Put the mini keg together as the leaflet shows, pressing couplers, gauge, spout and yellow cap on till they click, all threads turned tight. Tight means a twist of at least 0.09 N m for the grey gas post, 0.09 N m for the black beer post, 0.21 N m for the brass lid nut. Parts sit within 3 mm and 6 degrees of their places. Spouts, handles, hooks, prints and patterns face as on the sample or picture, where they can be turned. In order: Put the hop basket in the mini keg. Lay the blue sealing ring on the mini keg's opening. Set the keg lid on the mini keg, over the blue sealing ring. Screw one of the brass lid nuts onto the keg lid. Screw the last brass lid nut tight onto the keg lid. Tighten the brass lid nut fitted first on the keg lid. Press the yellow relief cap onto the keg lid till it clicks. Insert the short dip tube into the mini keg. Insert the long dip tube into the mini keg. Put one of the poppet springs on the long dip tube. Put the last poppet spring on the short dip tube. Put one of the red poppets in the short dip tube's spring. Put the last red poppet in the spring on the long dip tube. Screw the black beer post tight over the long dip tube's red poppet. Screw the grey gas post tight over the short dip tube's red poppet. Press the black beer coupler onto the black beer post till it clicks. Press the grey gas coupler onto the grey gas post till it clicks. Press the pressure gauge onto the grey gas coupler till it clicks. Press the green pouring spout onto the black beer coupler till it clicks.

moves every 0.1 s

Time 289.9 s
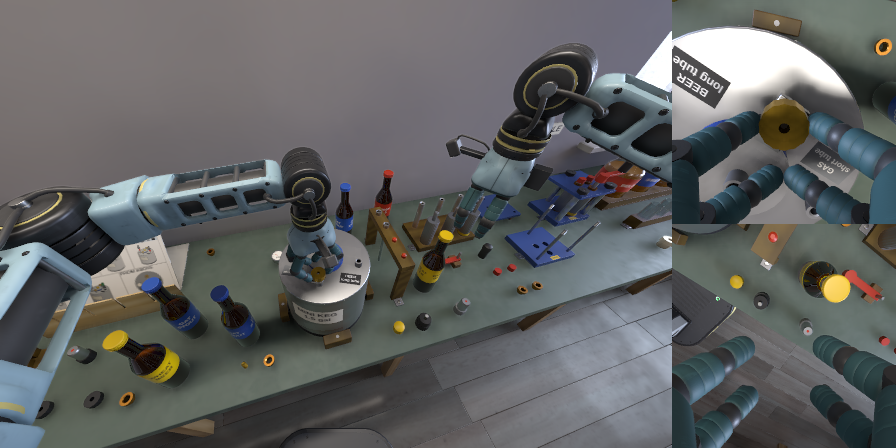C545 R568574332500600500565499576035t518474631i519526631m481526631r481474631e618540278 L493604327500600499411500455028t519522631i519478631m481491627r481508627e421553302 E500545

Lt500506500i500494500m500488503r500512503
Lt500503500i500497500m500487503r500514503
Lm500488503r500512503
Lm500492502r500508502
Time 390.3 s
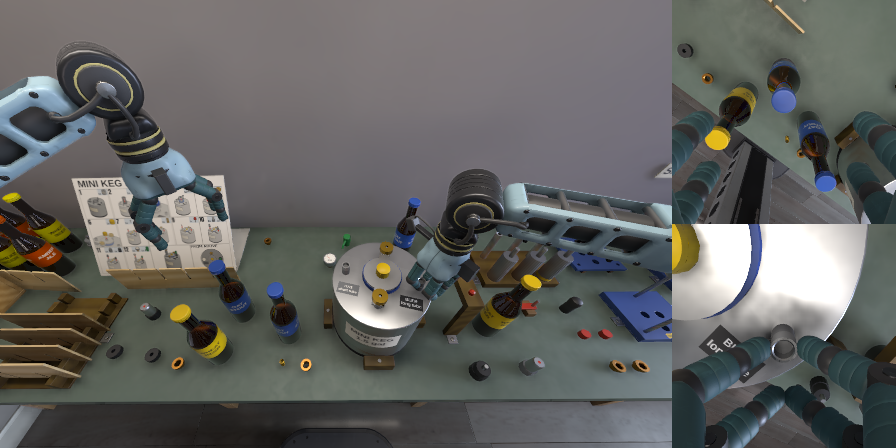C545 R551606316500600500584500554015t518484631i519516631m481508631r481493631e618548280 L440573329500600500575500566086t519551631i519449631m481449631r481551631e389544277 E500545

Rt500492500i500510500m500513500r500486500
Rt500492500i500508500
Rt500497500i500503500m500510500r500489500
Ri500499500
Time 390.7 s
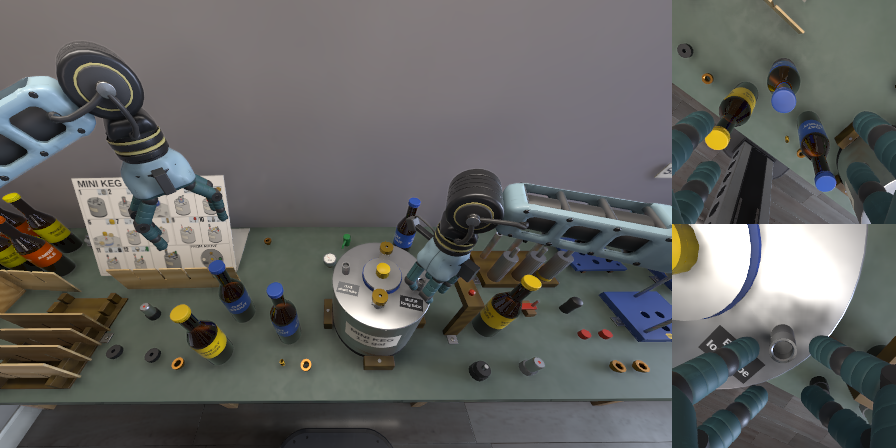C545 R551606316500600500584500554029t518478631i519523631m481520631r481480631e618548280 L440573329500600500575500566086t519551631i519449631m481449631r481551631e389544276 E500545

hold
hold
hold
R500488499500501500500e498493501
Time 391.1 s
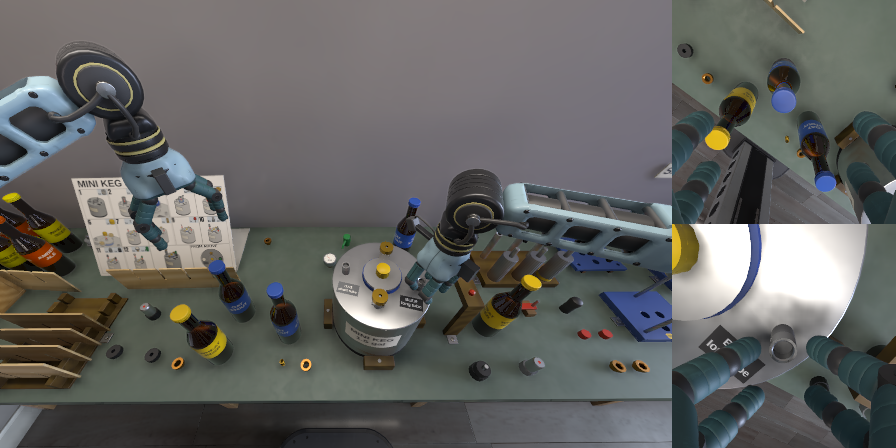C545 R551606316500600500584500554027t518478631i519522631m481522631r481479631e618548280 L440573329500600500575500566086t519551631i519449631m481449631r481551631e389544276 E500545

R500477501500504500500e499489500
R501471506500516500500e498487501
R502474512500530500500
R502482517499541500500
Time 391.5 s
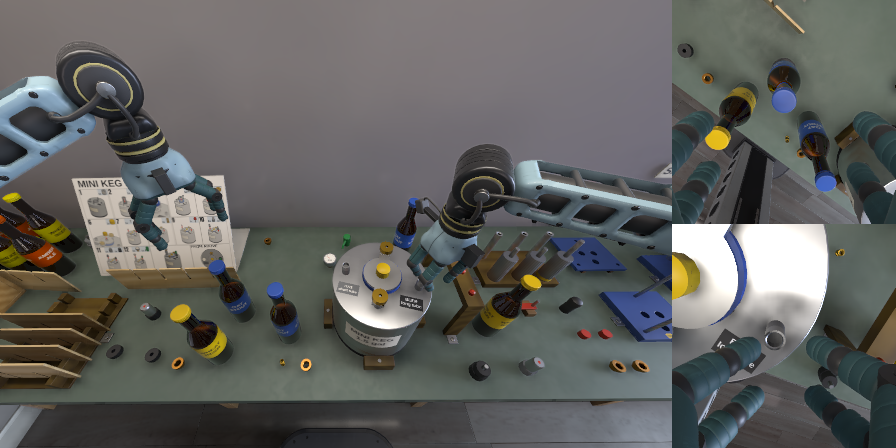C545 R552597319500600500594500534027t518478631i519522631m481522631r481479631e618544280 L440573329500600500575500566086t519551631i519449631m481449631r481551631e389544277 E500545

R502491519499546500500t501505500i500496500m500495500r500505500
R502496520499547500500
R503499520499547499500t500504500i500496500
R503499519500548499500t500503499i500496499m500496499r500505499e492495508
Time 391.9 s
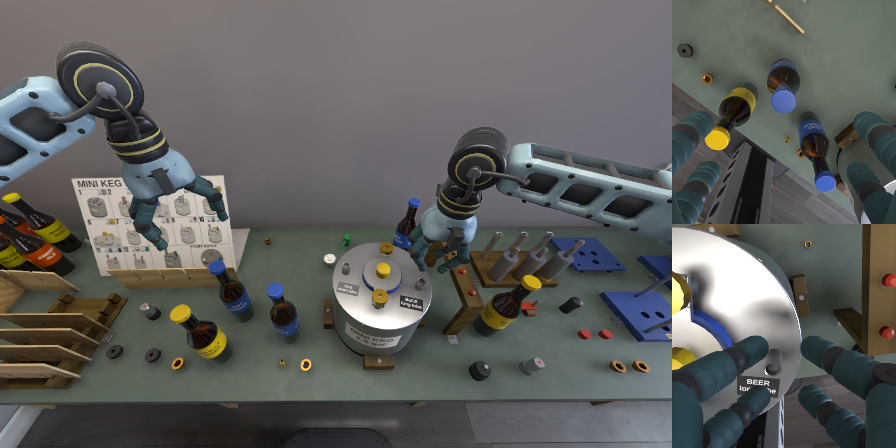C545 R552596326500600498598500480018t519483631i519518631m481517631r481483631e615543283 L440573329500600500575500566086t519551631i519449631m481449631r481551631e389544276 E500545

R503500519500548500500t500501500i500498500m500499500r500501500
R503499520500548500500
R503500520500548500500i500500501
R503500520500548500500
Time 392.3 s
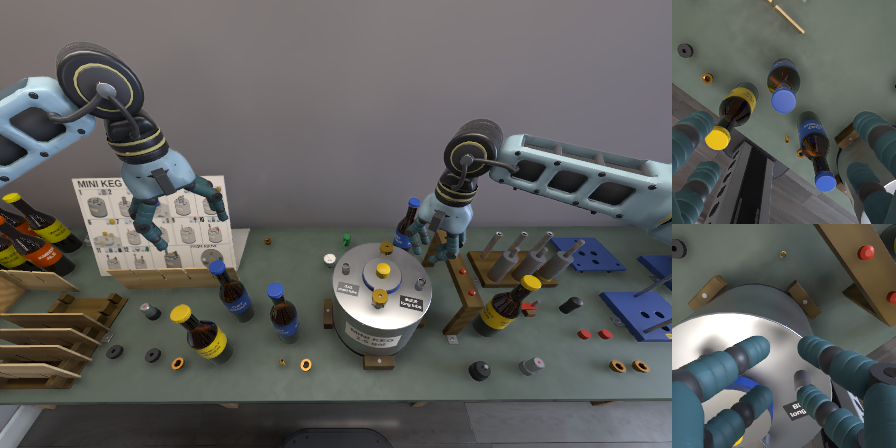C545 R553596333499600498571499430016t519484631i519516631m481516631r481484631e613542285 L440573329500600500575500566086t519551631i519449631m481449631r481551631e389544276 E500545

R503500519500548500500
R503499519500548501500
R503499519500548501500
R503499520500548501500e492497507
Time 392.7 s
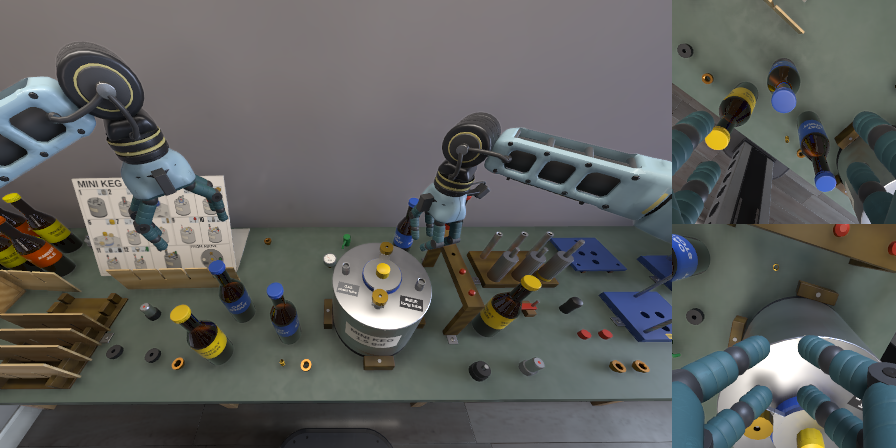C545 R554596340497600498522499402016t519484631i519516631m481516631r481484631e611542287 L440573329500600500575500566086t519551631i519449631m481449631r481551631e389544276 E500545

R503500520500548500500e491495507
R502501520500547500500
R502502519501547500500
R503503519501548501500
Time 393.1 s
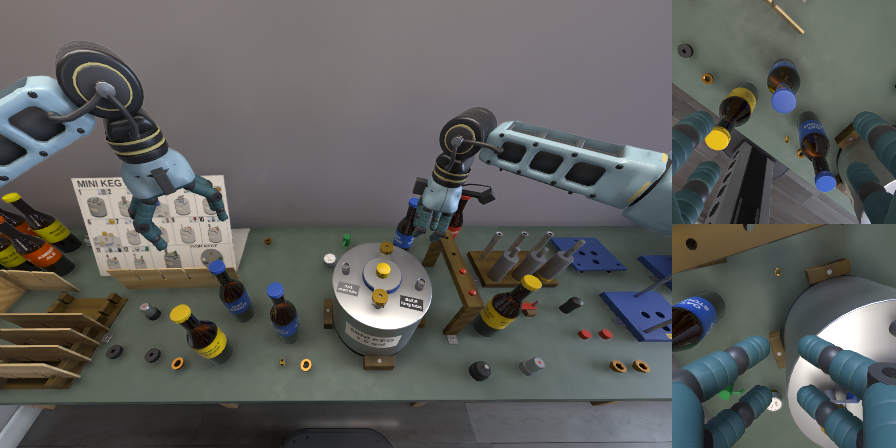C545 R555596347496600500474499404016t519484631i519516631m481516631r481484631e608541289 L440573329500600500575500566086t519551631i519449631m481449631r481551631e389544276 E500545

R503505519501548501500
R503509520501548501500
R503513519501548500500
R502519519501547500500
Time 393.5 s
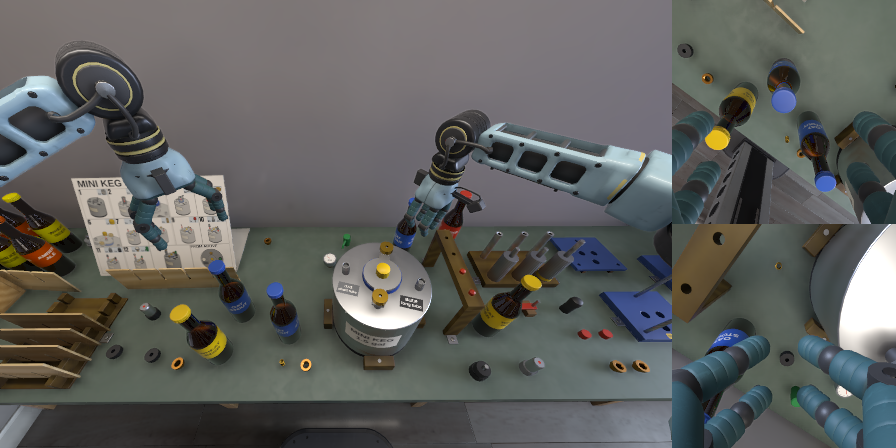C545 R556600355496600503421499439016t519484631i519516631m481516631r481484631e605542292 L440573329500600500575500566086t519551631i519449631m481449631r481551631e389544276 E500545

R502527518501545500500
R502539515501538501500e489511510
R502549511501529501500
R501556506501517500500
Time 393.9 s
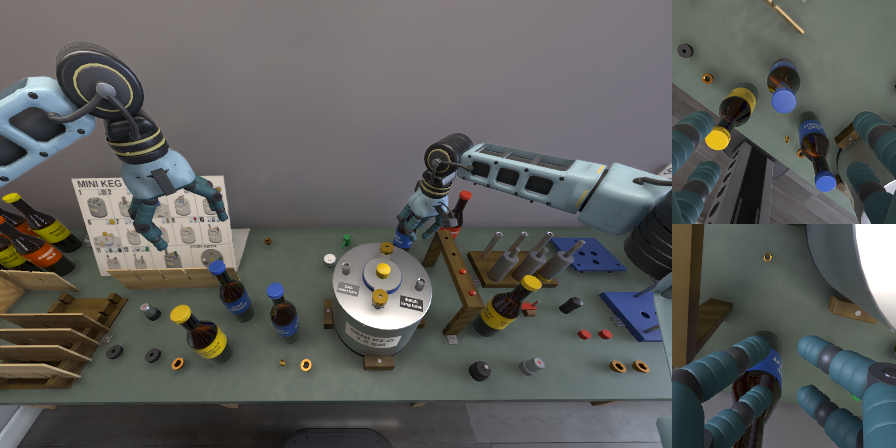C545 R556614360497600505403499477016t519484631i519516631m481516631r481484631e602546295 L440574328500600500575500566086t519551631i519449631m481449631r481551631e389544276 E500545

R501560502
R500561499
R500558498
R500550498
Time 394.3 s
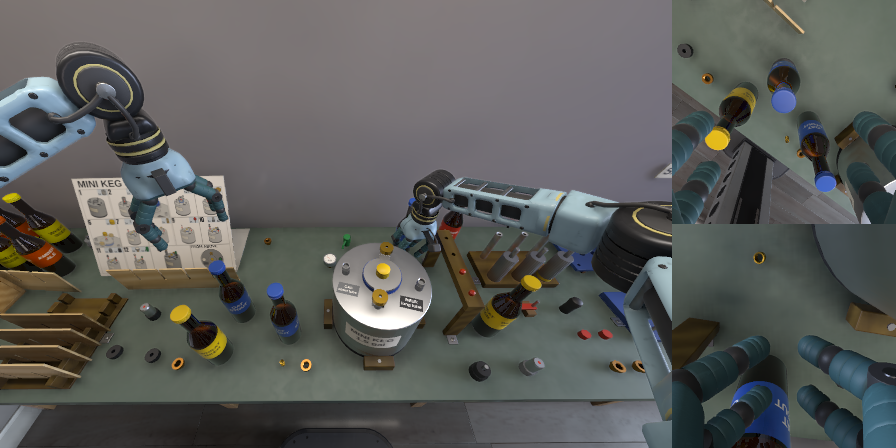C545 R556634360498600505402499481016t519484631i519516631m481516631r481484631e599554297 L440574328500600500575500566086t519551631i519449631m481449631r481551631e389544276 E500545

R501538498
R500523498
hold
hold
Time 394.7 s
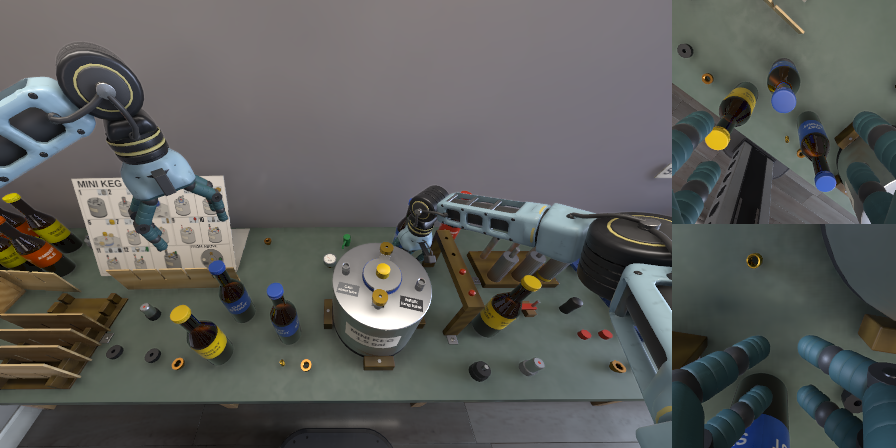C545 R556642360498600505402499481016t519484631i519516631m481516631r481484631e597559298 L440574328500600500575500566086t519551631i519449631m481449631r481551631e389544276 E500545

hold
hold
R504502495500501498500
R508504491500503495500
R512506488500504492500
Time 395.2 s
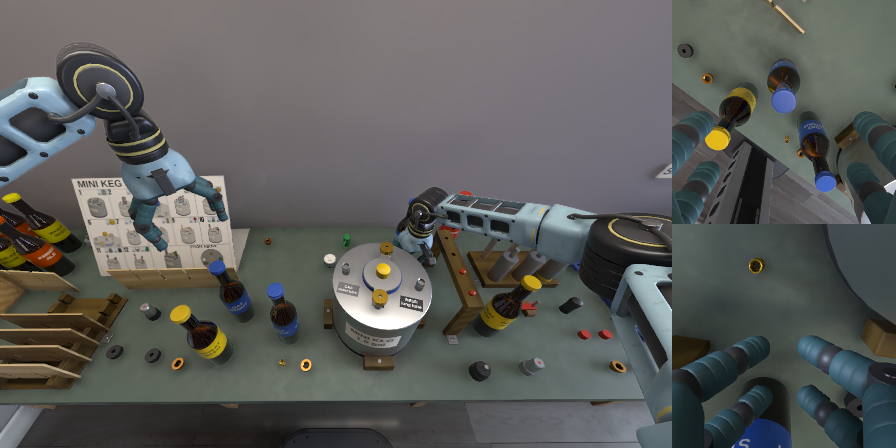C545 R557643359500600505402501482016t519484631i519516631m481516631r481484631e598559297 L440574328500600500575500566086t519551631i519449631m481449631r481551631e389544276 E500545

R513507487499504491500
R513507488499504491500
R512506489499504492500
R509503493499502494500
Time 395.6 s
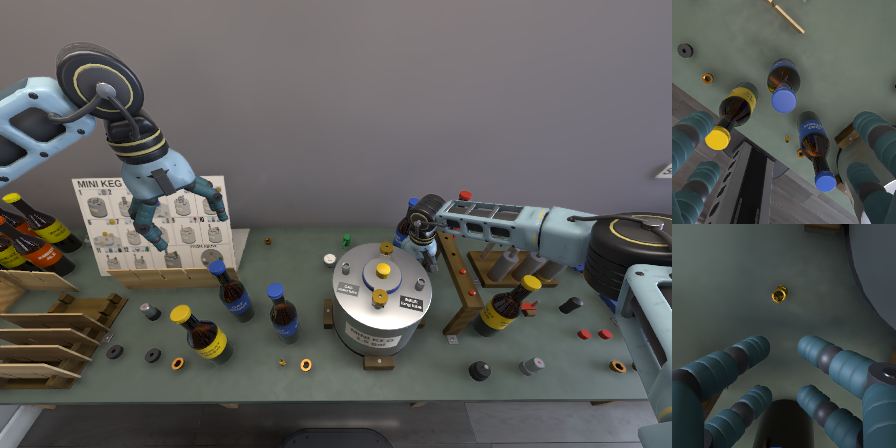C545 R561645356510599504402510486016t519484631i519516631m481516631r481484631e598558297 L440574328500600500575500566086t519551631i519449631m481449631r481551631e389544276 E500545

hold
R502500498
hold
hold
R501506496499504501500
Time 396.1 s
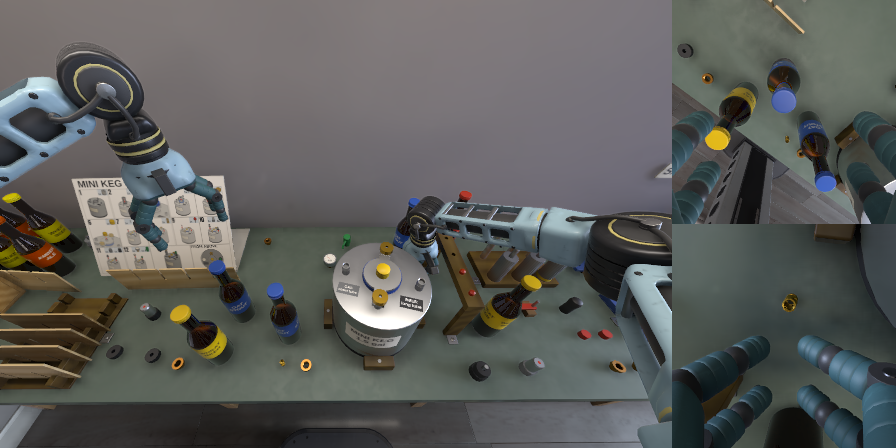C545 R563646355514599504402514487016t519484631i519516631m481516631r481484631e598558297 L440574328500600500575500566086t519551631i519449631m481449631r481551631e389544276 E500545

R502512493499506502500
R503515492499508502500
R503514493499507502500
R503513493499507502500
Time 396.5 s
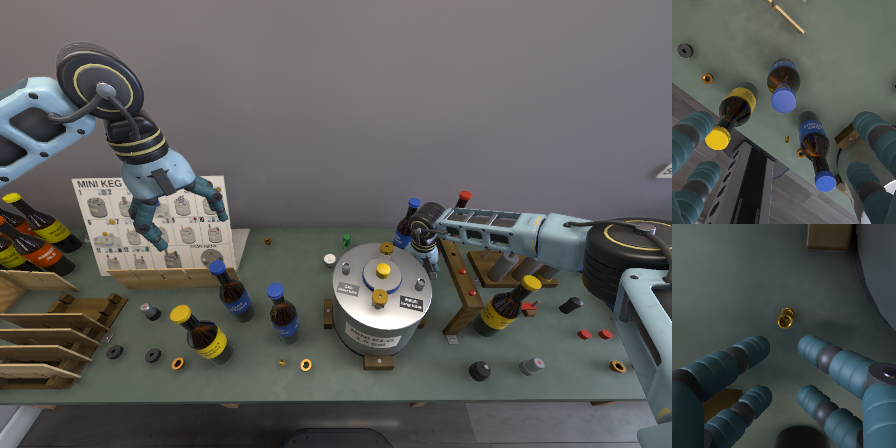C545 R564650353512599501401512495016t519484631i519516631m481516631r481484631e598561297 L440574328500600500575500566086t519551631i519449631m481449631r481551631e389544276 E500545

R502511494499506502500
R501508495
hold
hold
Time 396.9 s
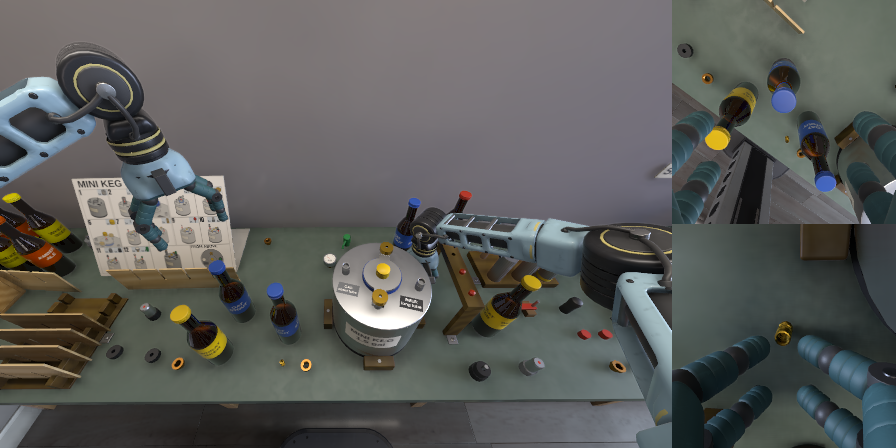C545 R564653351510599500401510500016t519484631i519516631m481516631r481484631e598562296 L440574328500600500575500566086t519551631i519449631m481449631r481551631e389544276 E500545

hold
R501502498500501501500
R502504497500502501500
R502506496500503501500
R502506496499503501500
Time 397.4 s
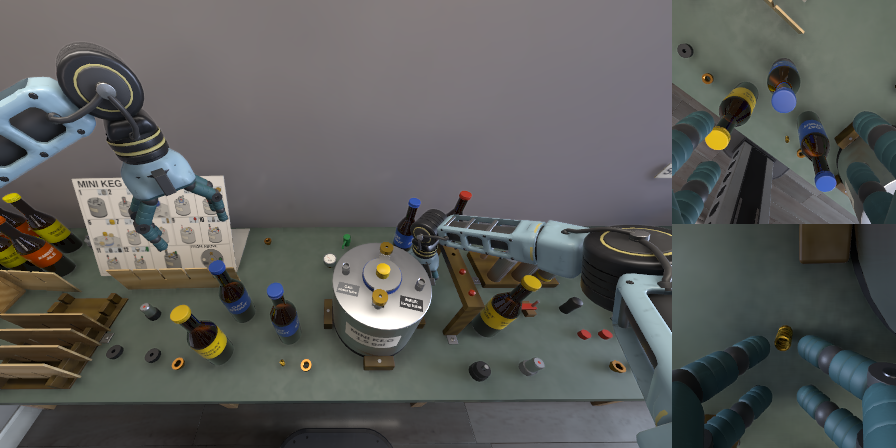C545 R565655351509600499400509501016t519484631i519516631m481516631r481484631e599563296 L440574328500600500575500566086t519551631i519449631m481449631r481551631e389544276 E500545

R501505497499503501500
hold
hold
hold
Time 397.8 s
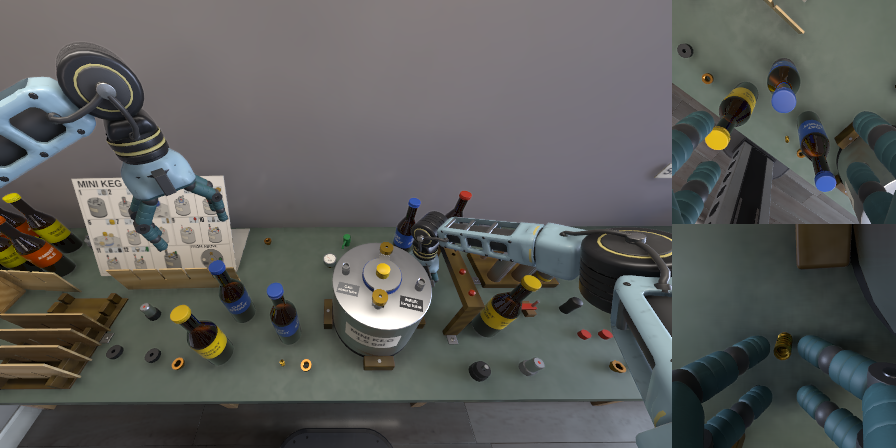C545 R565656350508600498400508504016t519484631i519516631m481516631r481484631e599564296 L440574328500600500575500566086t519551631i519449631m481449631r481551631e389544276 E500545

Rt500505500i500495500m500496500r500505500
hold
Rt500505500i500494500m500495500r500505500
Rt500505500i500494500m500495500r500505500
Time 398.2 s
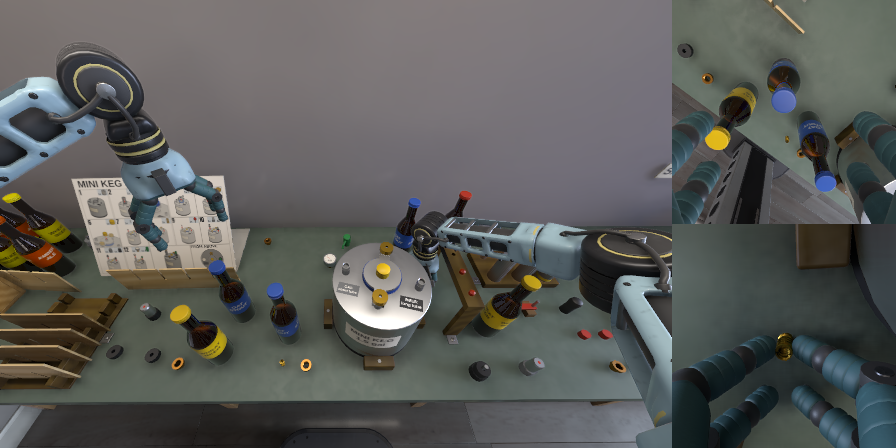C545 R565656350508600498400508504008t519488631i519512632m481512631r481489631e599564296 L440574328500600500575500566086t519551631i519449631m481449631r481551631e389544276 E500545

Rt500499500i500499499r500505500
Rt500499500i500500499m500495500r500505500
Rm500495500r500505500
Rm500495500
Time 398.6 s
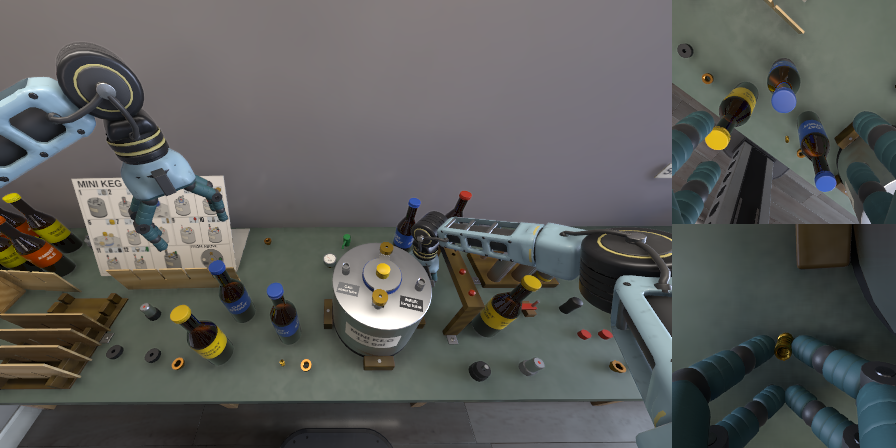C545 R565656350508600498400508504009t519487632i519513631m481508631r481494631e599564296 L440574328500600500575500566086t519551631i519449631m481449631r481551631e389544276 E500545

Rt500503499i500495499m500498499r500503499
Rt500506498i500492498m500495497r500506497
hold
Ri500493497m500494497r500506497
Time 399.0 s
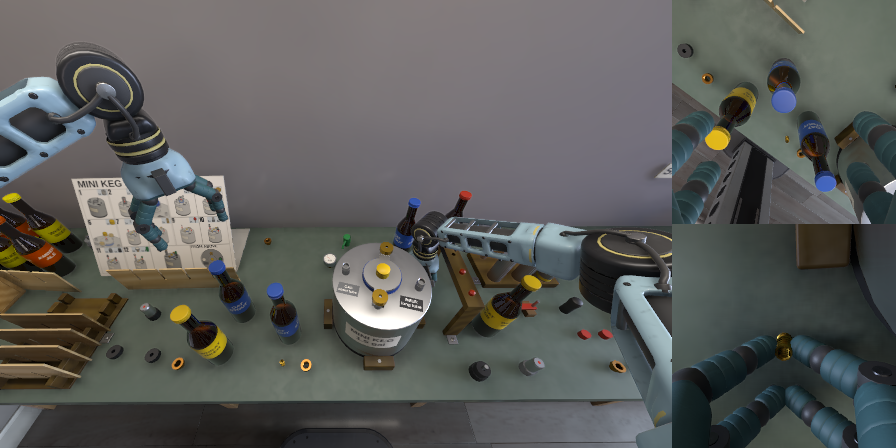C545 R565656350508600498400508504006t519489631i519511631m481507631r481495631e599564296 L440574328500600500575500566086t519551631i519449631m481449631r481551631e389544276 E500545

Ri500492497
hold
hold
R500495501501498499500
R499491503501496499500
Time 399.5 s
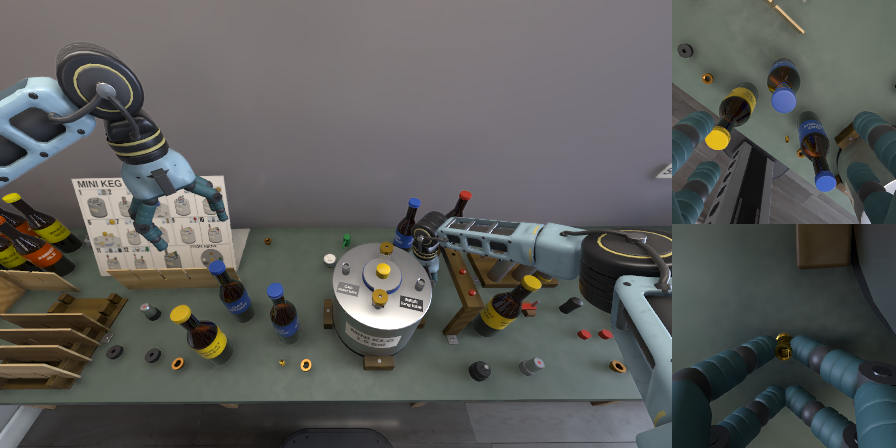C545 R565656350508600498400508504006t519489631i519511631m481507631r481495631e599564296 L440574328500600500575500566086t519551631i519449631m481449631r481551631e389544276 E500545

R498487504501494498500
R498486504501494498500
R497484505501493498500
R496482506502492498500
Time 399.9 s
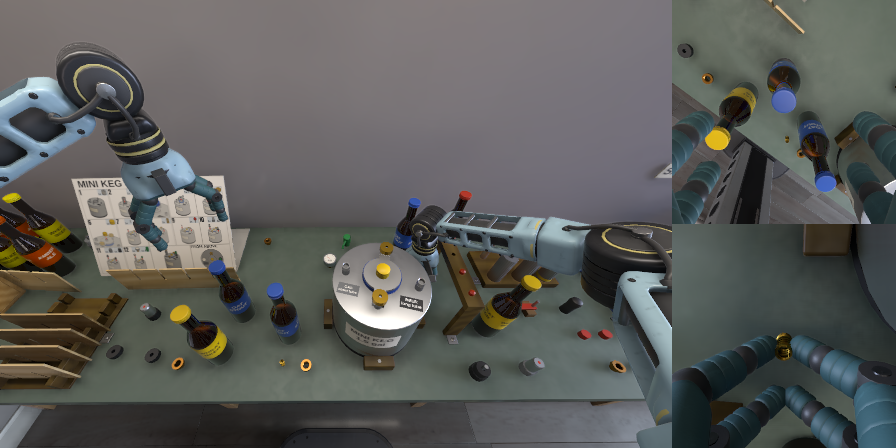C545 R564651352511599500401511497006t519489631i519511631m481507631r481495631e598561297 L440574328500600500575500566086t519551631i519449631m481449631r481551631e389544276 E500545

R494481507502491499500e496490504
R492482509502491500500e495491504
R489484511502492504500e496494503
R486487512502493508500e497498502
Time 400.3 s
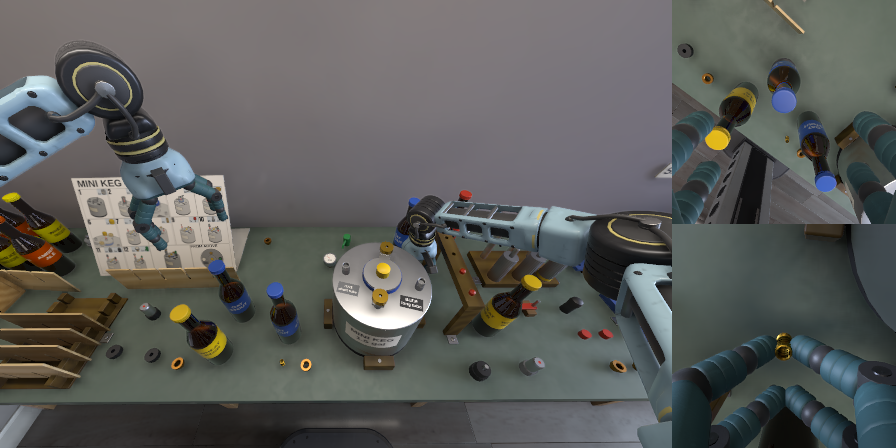C545 R562645355510599504402511487006t519489631i519511631m481507631r481495631e598558298 L440573328500600500575500566086t519551631i519449631m481449631r481551631e389544276 E500545

R486489513502495510500
R488491513501496510500
R492494509501498508500
hold
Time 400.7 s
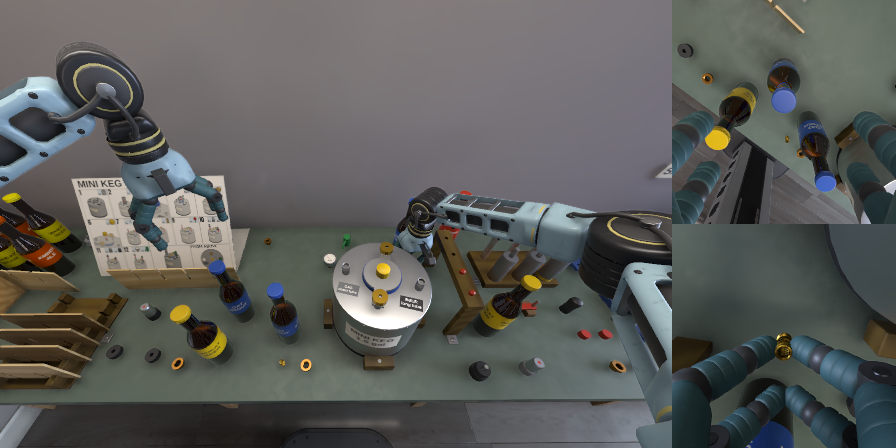C545 R557642360500600505402501482006t519489631i519511631m481507631r481495631e597558298 L440573328500600500575500566086t519551631i519449631m481449631r481551631e389544276 E500545

hold
hold
hold
R500487499
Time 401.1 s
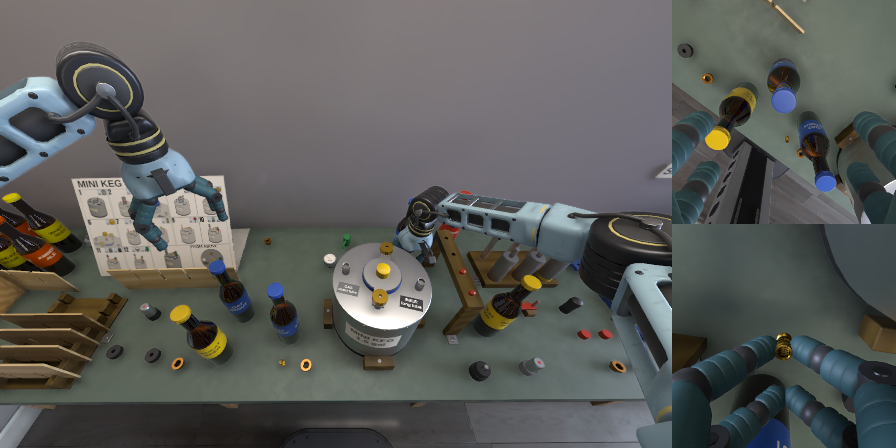C545 R556642360498600506402499481006t519489631i519511631m481507631r481495631e597559298 L440573328500600500575500566086t519551631i519449631m481449631r481551631e389544276 E500545

R500474499
R500456499
R500444499
R500436499500499500500
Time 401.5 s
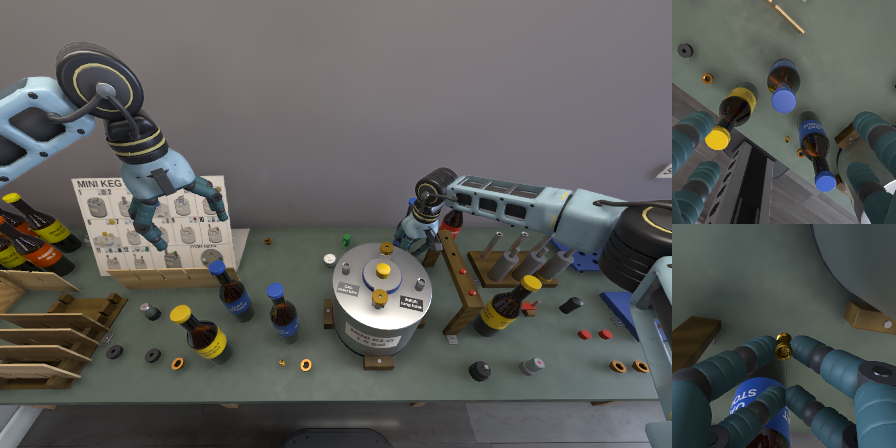C545 R556627360498600506402499481006t519489631i519511631m481507631r481495631e600553296 L440573328500600500575500566086t519551631i519449631m481449631r481551631e389544276 E500545

R500433498499497500500
R500436493499487500500
R499441487499476499500
R498453482499465499500
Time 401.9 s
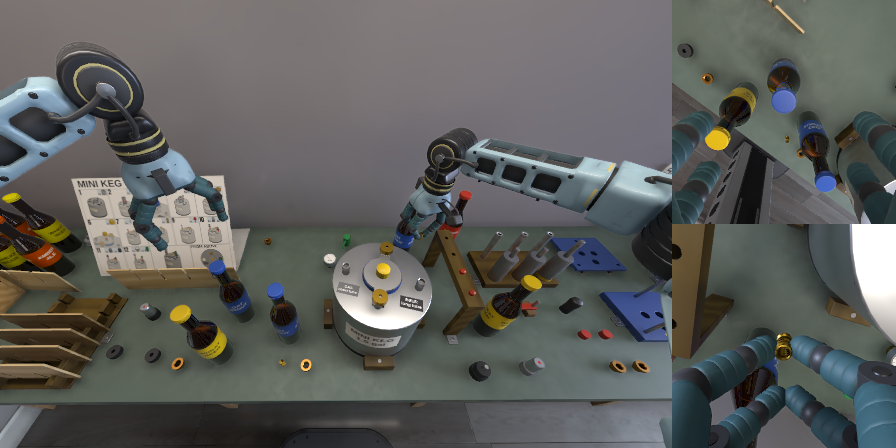C545 R556606358497600505406499465006t519489631i519511631m481507631r481495631e603545294 L440574328500600500575500566086t519551631i519449631m481449631r481551631e389544276 E500545

R497465478499458499500
R496476477498454499500e507492493
R497483476498452499500e507493493
R497489476499451499500e507495493
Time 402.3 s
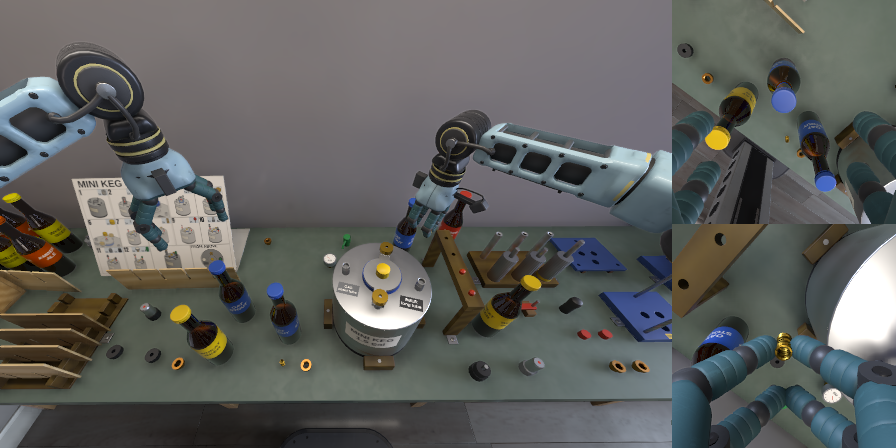C545 R555598350497600502438500422006t519489631i519511631m481507631r481495631e606541291 L440574329500600500575500566086t519551631i519449631m481449631r481551631e389544276 E500545

R497492476499451499500
R496495475499451499500
R497497475499451499500
R497499475500451499500
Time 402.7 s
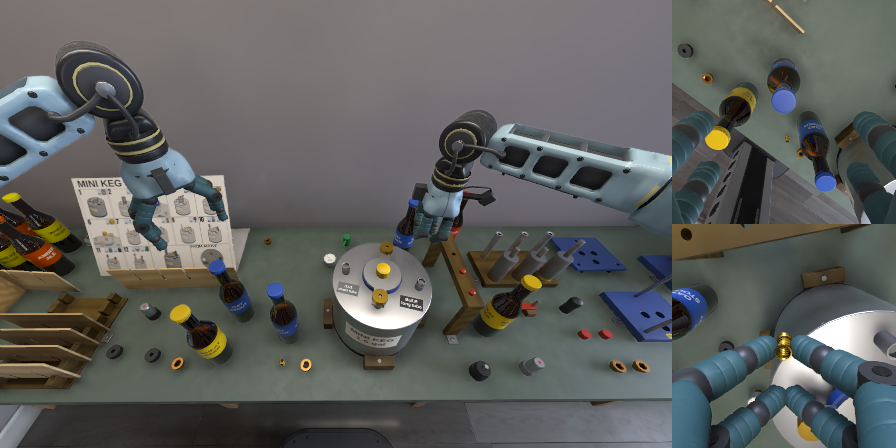C545 R554596343497600500484500401006t519489631i519511631m481507631r481495631e609541288 L440573329500600500575500566086t519551631i519449631m481449631r481551631e389544276 E500545

R497500476500452499500
R496500476500452499500
R496500476500452499500
R497500475501451499500e507500493
